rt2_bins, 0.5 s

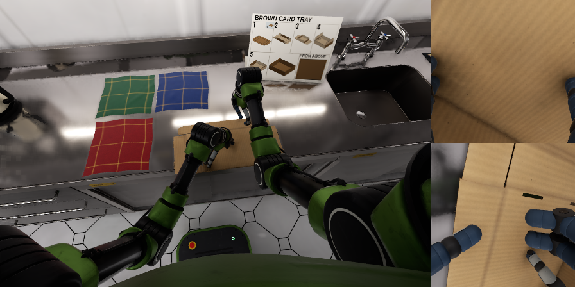R 594 -217 40, -39 -14 -91, -85 -31 42, 40, tips 0 -29 129, 12 28 131, -12 28 130. L 463 -84 16, -1 0 -100, 57 -82 0, 126, tips 0 76 145, 12 -74 146, -12 -75 146. Base. Camera 98 -10 773, 48 -7 -88, -15 -99 0

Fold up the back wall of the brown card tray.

0 128 128 117 127 130 128 175 128 128 128 128 128 128 128 128 128 117 128 129 128 128 128 15 128 128 128 128 129 129 128 129 129 128 128 128
